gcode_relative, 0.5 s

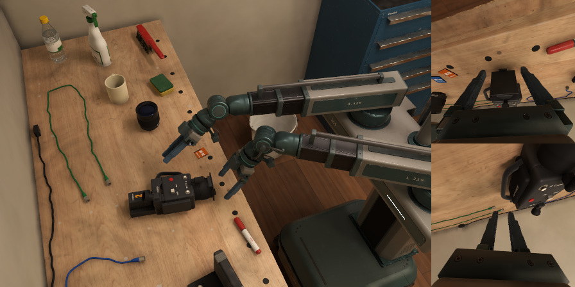R 748 -265 114, 79 9 -61, 14 94 31, 22. L 593 -133 53, 48 -8 -87, 16 99 0, 80. Camera 863 528 1184, -21 -58 -79, -94 35 -1

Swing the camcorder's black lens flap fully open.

T1 G91 G1 X0.4 Y-0.3 Z-4.8 A0.0 B-0.3 C0.0 S22.4
T2 G91 G1 X0.9 Y0.5 Z-5.1 A0.0 B-0.2 C0.0 S80.0
